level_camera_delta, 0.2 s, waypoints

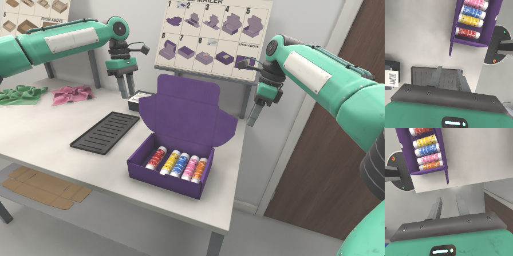R 207 302 524, -19 98 -4, 31 10 95, 36. L -212 303 660, 14 98 -15, -31 -10 -95, 36. Base. Camera 521, 4 55 83, 100 -7 0

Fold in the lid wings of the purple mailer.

R460509512500501500500 L538509485500500500500 B500500500
